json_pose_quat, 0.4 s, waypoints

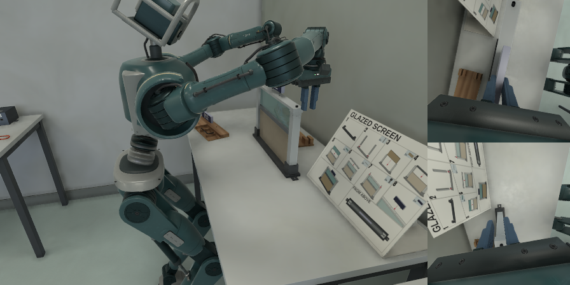R 497 -154 311, 0 0 -100, -99 -14 0, 22. L 495 121 330, 0 -34 -94, -100 0 0, 13. Base. Camera 49 -962 608, 14 89 -43, 98 -18 -5
{"right": {"position": [0.497, -0.154, 0.311], "rotation": [0.001, 0.754, -0.657, 0.000], "gripper": 0.022}, "left": {"position": [0.495, 0.121, 0.330], "rotation": [0.124, 0.696, -0.696, 0.123], "gripper": 0.013}, "base": [0.000, 0.000, 0.000]}

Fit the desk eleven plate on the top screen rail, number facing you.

{"right": {"position": [0.496, -0.154, 0.311]}, "left": {"position": [0.495, 0.122, 0.325], "rotation": [0.124, 0.694, -0.698, 0.122], "gripper": 0.000}}
